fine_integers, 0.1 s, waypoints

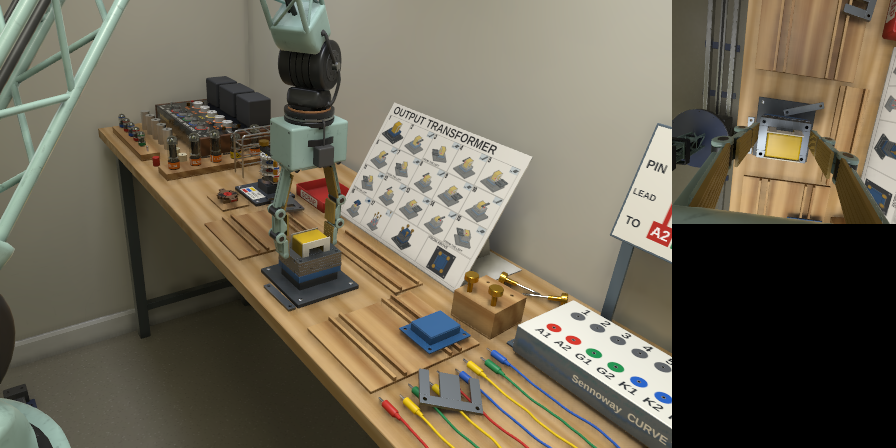R 651 356 90, 0 -1 -100, 100 0 0, 95. Camera 104 -513 639, 52 73 -45, 83 -56 5
65142,35573,9049,22169,22109,-140,9537

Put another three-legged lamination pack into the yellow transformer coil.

65251,35740,9049,22280,22096,-6,10564
